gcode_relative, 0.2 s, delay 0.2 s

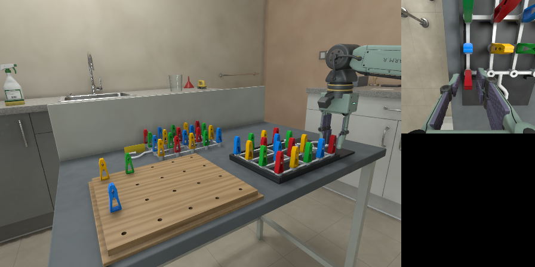R 726 -252 63, 0 0 -100, 92 39 0, 34. Camera 146 228 281, 96 -11 -27, -13 -99 -4

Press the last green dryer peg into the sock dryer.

G91 G1 X-0.2 Y0.9 Z17.5 A0.0 B0.0 C0.0 S34.3
